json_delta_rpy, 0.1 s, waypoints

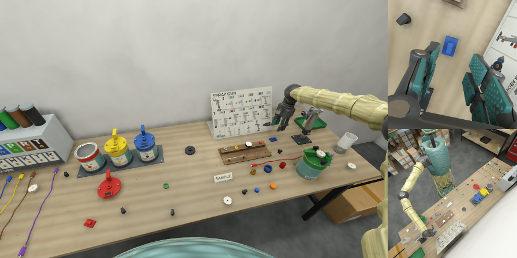R 901 -524 124, -1 0 -100, 96 28 -1, 44. Base. Camera 134 -3 819, 73 0 -68, -1 -100 0

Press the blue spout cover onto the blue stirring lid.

{"arm": {"position": {"x": -1.6, "y": -3.6, "z": -49.2}, "rotation": {"roll": -0.2, "pitch": -0.2, "yaw": 0.1}}, "base": {"forward": -0.1, "left": 0.0, "turn_left": 0.0}}
